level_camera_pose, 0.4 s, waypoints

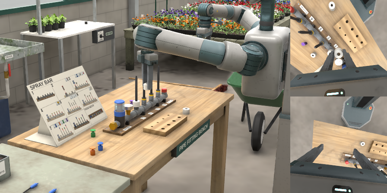R 329 573 2499, 0 100 0, -44 0 -90, 128. L 13 647 2181, 0 100 -1, 49 -1 -87, 37. Base. Camera 842, 0 31 95, 100 0 0
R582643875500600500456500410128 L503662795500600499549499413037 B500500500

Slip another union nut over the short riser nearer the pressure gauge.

L500656820500600500581500442027
